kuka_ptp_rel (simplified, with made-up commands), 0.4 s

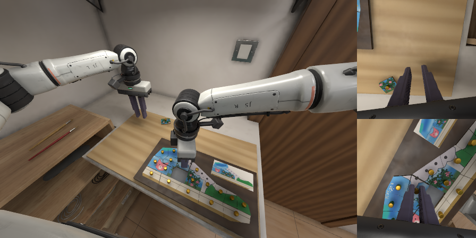R joints 107 1 -109 96 -73 71 -14, 375 54 43, 0 0 -100, -98 -22 0, 11. L joints 97 47 -93 81 -86 93 35, 536 301 95, 0 0 -100, -1 100 0, 24. Torso joints 346. Base. Camera 151 20 462, 72 18 -67, 24 -97 0

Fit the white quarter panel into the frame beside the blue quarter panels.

R: PTP_REL {A1 -0.15, A2 -0.06, A3 -0.12, A4 -0.14, A5 -0.06, A6 -0.06, A7 -0.01}
R: GRIP(23.6)
